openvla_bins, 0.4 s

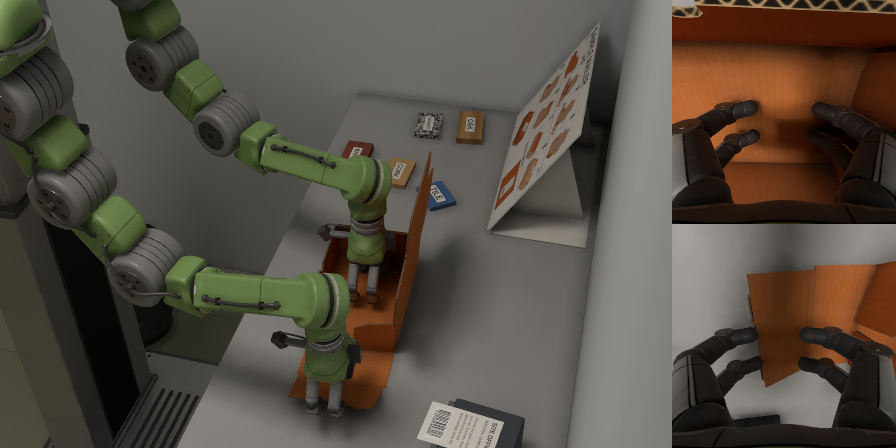R -2 270 1563, 9 64 77, 23 -76 61, 40, tips 18 -33 132, 18 23 129, -18 23 129, -18 -32 132. L 63 116 1784, 5 76 65, 23 -64 73, 55, tips 18 36 135, 18 -35 135, -18 -36 135, -18 36 135. Base. Camera 1253, -4 -76 -65

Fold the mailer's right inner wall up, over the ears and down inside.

133 96 132 128 128 128 69 128 127 129 128 130 130 128 130 130 128 126 129 128 128 128 128 128 128 114 128 128 127 128 128 128 128 128 128 128 128 128 128 128 128
